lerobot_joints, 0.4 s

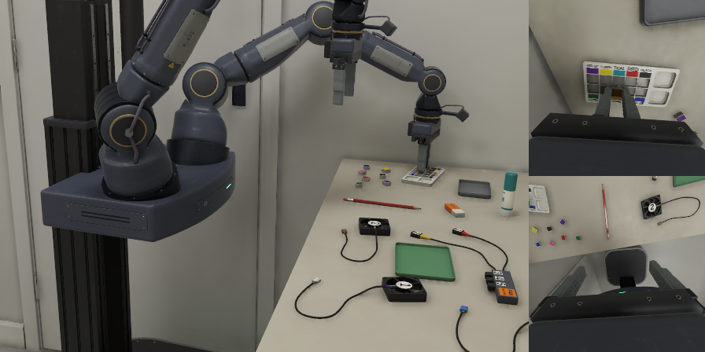R joints -34 41 14 72 -23 84 51, 440 67 250, 0 0 -100, 0 -100 0, 110. L joints 18 54 2 57 -23 65 -18, 601 385 26, -1 0 -100, -18 -98 0, 18. Torso joints 471. Camera 695 -1288 475, -29 91 -29, 95 31 2
{"right_j1.pos": -33.5, "right_j2.pos": 40.5, "right_j3.pos": 14.3, "right_j4.pos": 71.6, "right_j5.pos": -23.2, "right_j6.pos": 84.4, "right_j7.pos": 51.2, "right_grip.pos": 100, "left_j1.pos": 17.6, "left_j2.pos": 53.5, "left_j3.pos": 2.1, "left_j4.pos": 57.5, "left_j5.pos": -23.2, "left_j6.pos": 65.1, "left_j7.pos": -17.5, "left_grip.pos": 16, "t1.pos": 471.0}

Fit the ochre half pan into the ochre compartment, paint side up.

{"right_j1.pos": -33.5, "right_j2.pos": 40.6, "right_j3.pos": 14.3, "right_j4.pos": 71.5, "right_j5.pos": -23.2, "right_j6.pos": 84.5, "right_j7.pos": 51.2, "right_grip.pos": 100, "left_j1.pos": 17.6, "left_j2.pos": 53.9, "left_j3.pos": 2.0, "left_j4.pos": 57.5, "left_j5.pos": -23.2, "left_j6.pos": 64.7, "left_j7.pos": -17.4, "left_grip.pos": 12, "t1.pos": 471.0}
